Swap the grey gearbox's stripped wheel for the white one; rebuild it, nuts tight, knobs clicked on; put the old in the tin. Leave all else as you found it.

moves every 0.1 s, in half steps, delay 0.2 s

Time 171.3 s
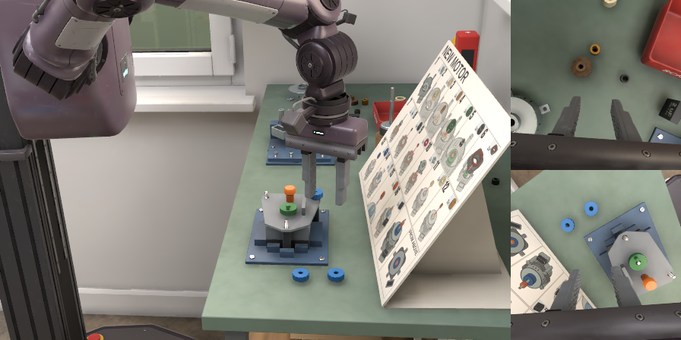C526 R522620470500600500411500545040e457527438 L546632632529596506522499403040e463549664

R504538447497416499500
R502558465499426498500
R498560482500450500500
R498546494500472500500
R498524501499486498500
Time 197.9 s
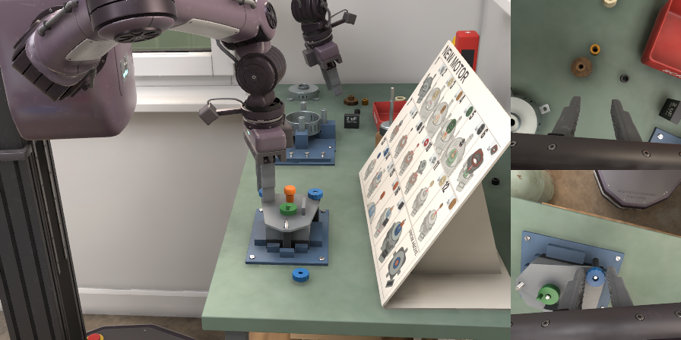C526 R499630496500600500480500598030e462534437 L546632632529596506522499403040e463549664

hold
R499500498500450500500
R499500498500402500500
R497498499500388500500
R496498500500386500500
R497500499500386500500
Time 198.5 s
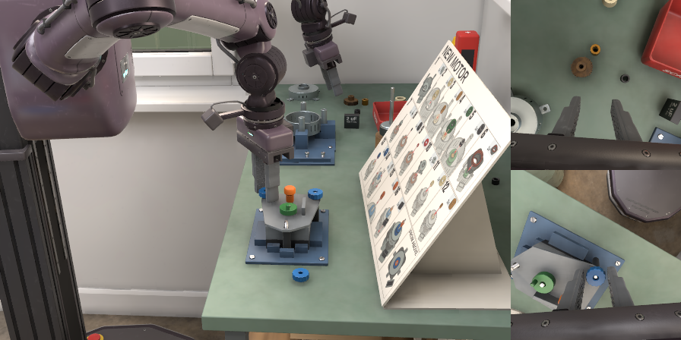C526 R500630496500600500446500584030e462533438 L546632632529596506522499403040e463549664

R497500499499386498500e502486510
R498498501500386500500
R497498499500388500500e502488510
R500498500500388500500
R497500499500386500500
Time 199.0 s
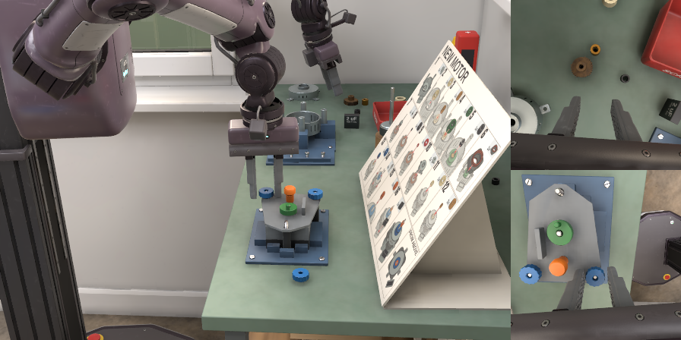C526 R499630496500600500401500490030e461528441 L546632632529596506522499403040e463549664

R497498499500386500500e500492506
R497498499500386500500e505510496
R497500499502386499500
R499500498502386499500
R498498501499386498500e505502502
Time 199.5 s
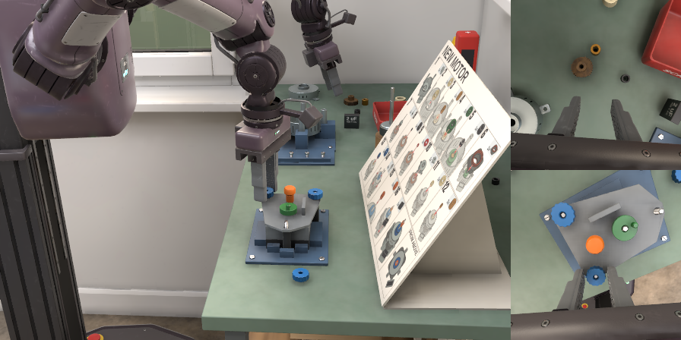C526 R499630496499600500464499407030e461526442 L545632632529596506522499403040e463549664

R498498501499386498500e508510497
R497500499500388500500
R499500498500386500500e503494508
R497498499500386500500e504508499
R498498501500386500500
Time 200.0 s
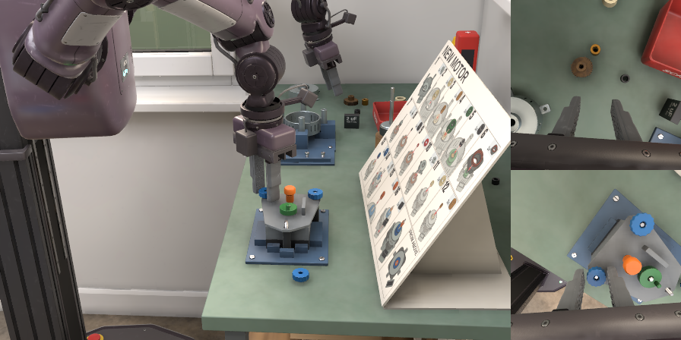C526 R499630496500600500566500425030e460525442 L546632632529596506522499403040e463549664

R497500499500386500500e505496507
R497498499500386500500e506510498
R497498499500388500500
R497500499500396500470e503494508
R497500499500434500500
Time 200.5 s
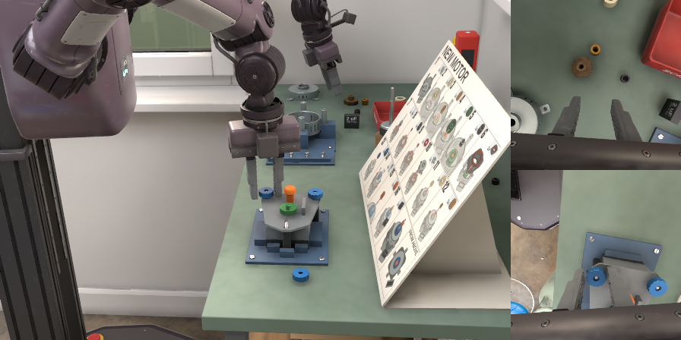C526 R499630496500600500597500525030e460526442 L546632632529596506522499403040e463549664

hold
hold
R500498500500500500500
hold
R498498501500508500500
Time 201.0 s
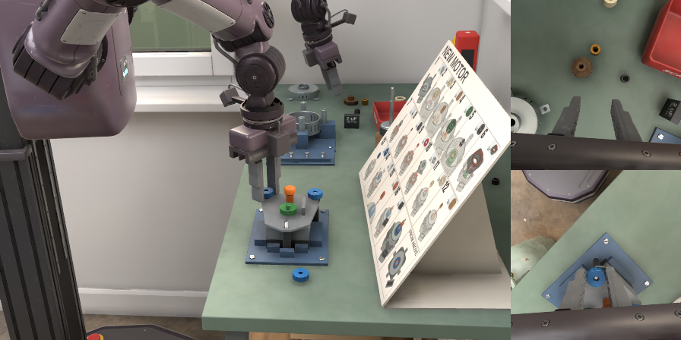C526 R499630496500600500572500569024e460525442 L546632632529596506522499403040e463549664

R497498499500550500500
R497498499500592500500
R497498499500610500500e507518491
R497498499500614500500
R497498499500614500500
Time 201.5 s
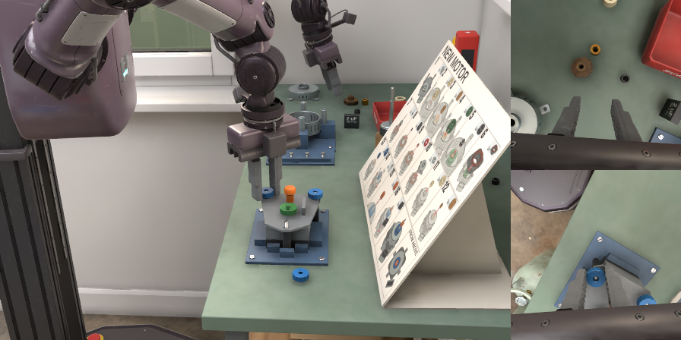C526 R499630496500600500592500538024e460526442 L546632632529596506522499403040e463549664

R498498501500614500500e506516493
R498498501499616498500
R497498499499616498500
R497498499500614500500e506516493
R497498499500614500500
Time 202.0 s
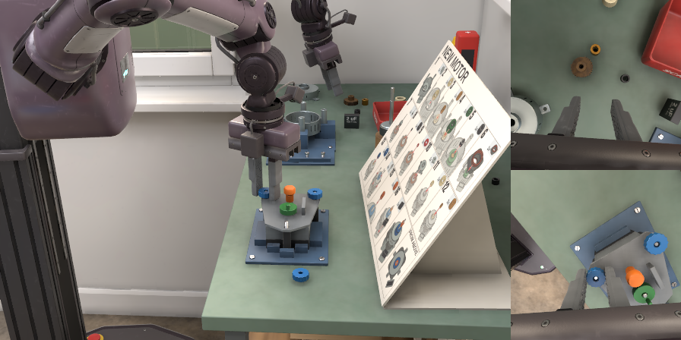C526 R499630496500600500576500435024e461530439 L546633632529596506522499403040e463549664

R498498501500614500500
R498498501500614500500
R498498501500614500500e503496503
R498498501499614498500
R498498501499614498500
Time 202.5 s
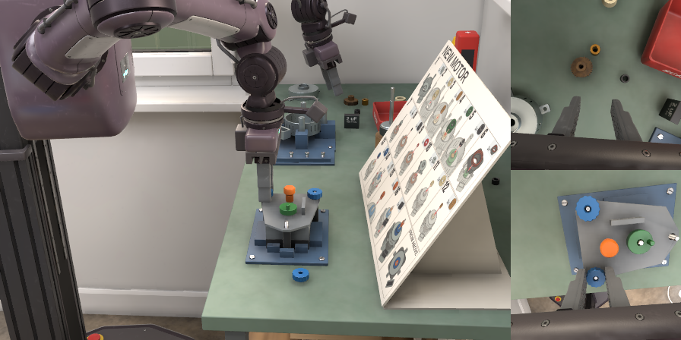C526 R499630496500600500476500403024e462533438 L546632632529596506522499403040e463549664

R498498501500614500500
R498498501502616499500e500494504
R498498501502612499500
R498498501500600500500
R498498501500592500500
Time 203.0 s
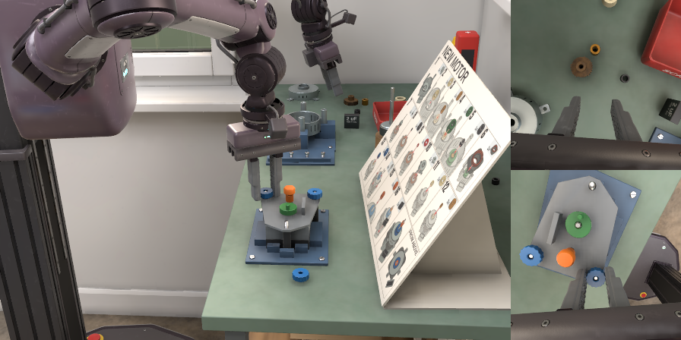C526 R499630496500600500402500478024e462532438 L546632632529596506522500403040e463549664

R498498501500586500500
R497498499500584500500e502496506
R497498499500586500500
R497498499500588500500
R496498500500586500500
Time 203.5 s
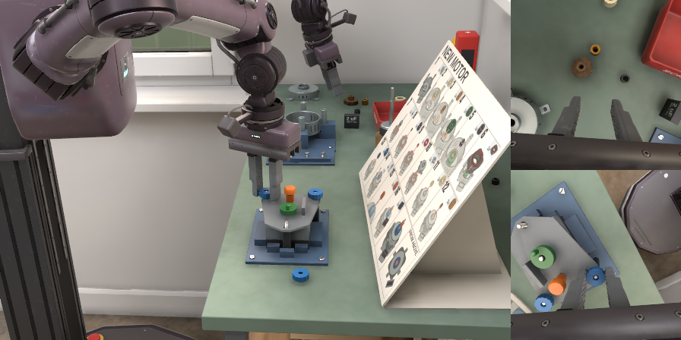C526 R500630496500600500421500561024e462533438 L546632632529596506522500403040e463549664

R496498500500580500505
R497498499500550500500
R498498501500518500500
hold
hold
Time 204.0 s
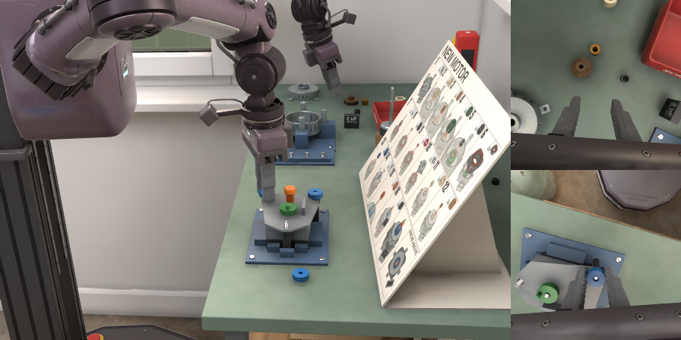C526 R499630496500600499478501597024e462533438 L546632632529595506522499403040e463549664

hold
hold
hold
R497476499502496499500
R499454496502488499510
